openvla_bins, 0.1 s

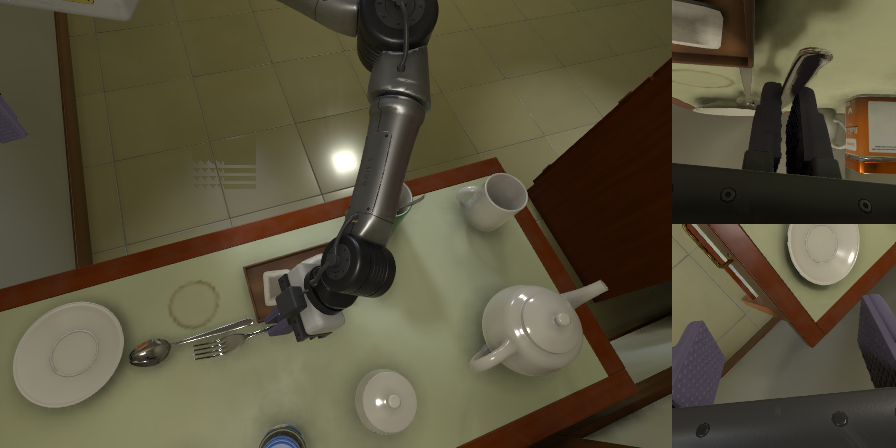R -418 -85 423, 27 78 57, -13 61 -78, 94. L -85 151 563, -65 56 52, 35 82 -45, 8. Base. Camera 635, 10 -42 -90

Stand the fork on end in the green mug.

128 128 128 128 128 128 255 135 118 122 112 140 121 0 128 128 128
